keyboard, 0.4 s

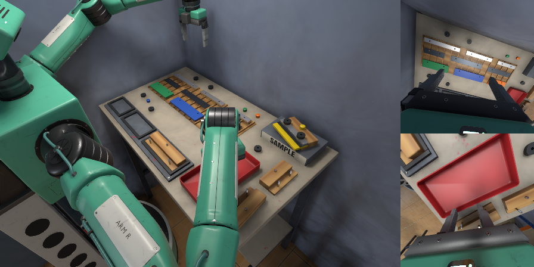R 20 571 420, 0 100 0, 94 0 34, 48. L -55 378 968, 0 100 0, 71 0 -70, 110. Base. Camera 652, -6 68 73, 100 9 0

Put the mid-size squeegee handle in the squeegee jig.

R> d37 f1 s55 e46
